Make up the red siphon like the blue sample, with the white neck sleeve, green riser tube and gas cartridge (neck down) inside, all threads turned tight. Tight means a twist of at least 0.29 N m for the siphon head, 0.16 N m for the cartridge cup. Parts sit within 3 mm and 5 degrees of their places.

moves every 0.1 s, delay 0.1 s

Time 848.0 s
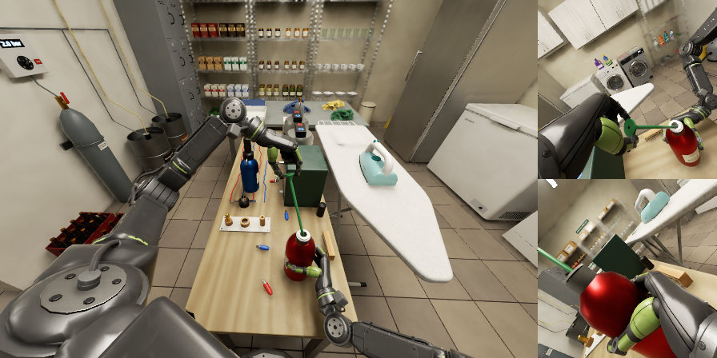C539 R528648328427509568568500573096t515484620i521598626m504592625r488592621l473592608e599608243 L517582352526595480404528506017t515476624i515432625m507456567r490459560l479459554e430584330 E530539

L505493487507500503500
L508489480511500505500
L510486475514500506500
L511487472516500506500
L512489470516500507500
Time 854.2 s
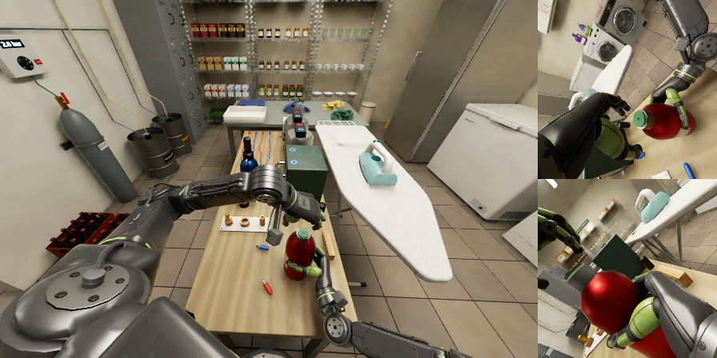C539 R528648328427509568568500573090t517489623i521595627m504593626r488593622l472593608e599608244 L524612332495595530400495498064t515491625i524411626m506414626r490460566l479461559e433590329 E530539

Rt497521503l500499500 L474510538496470499500i500510500m500511500
Rl500498501 L472518542496467498500t500498500i500509500m500505500e480498492
Rt496520503 L470522543497465497500t500498500i500504500m500504500e481502490
L470525543497465496500t500501500m500501500e485505490
L470526543497465496500t500493499i500504499m500505499r500500499
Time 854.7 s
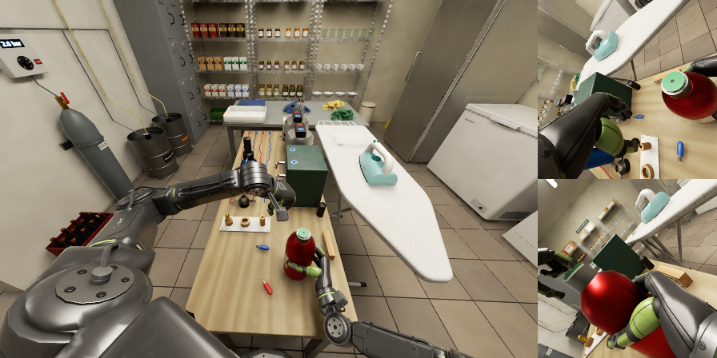C539 R528648328427509568568500573090t516488622i521594627m504593626r487593622l472592608e599608244 L508621354484597516418496442043t515482625i524423626m506425626r490460566l479461559e423589325 E530539

L470525543498465496500t500500499i500502500m500501500r501500500
L469525543499465496500t500491499i500506499m500504499r500500499l500499499
Rt495520502l501498501 L469526543499465495500t500502500i500501500m500498500r500500501l500500501
L469526543500465495500l500500501
L469525543501465495500
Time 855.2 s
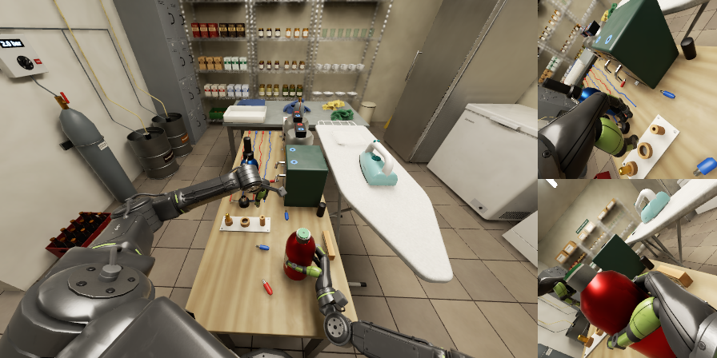C539 R528648328427509568568500573090t516488622i521594627m504593626r487593622l473592608e599608243 L491636377487599501471498404035t515477624i524427625m506428625r490460566l479461559e420593321 E530539

Rt495519502l500497501 L470526542501466495500
L470525541502466495500
L472523539503467495500e523508506
L476520533503472496500
L481516527502478497500
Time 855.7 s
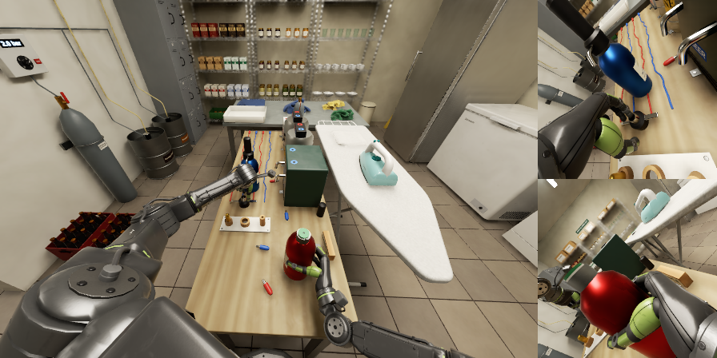C539 R528648328427509568568500573090t516489622i521594627m504593626r487593622l473592608e599608243 L475650400497600498533499406039t515480624i524427625m506426625r490460567l478461560e429599322 E530539

L487511519502484498500
Rt494518502r501493501l501497501 L492506511502490499500
L497501505501495500500
hold
Rr500494500
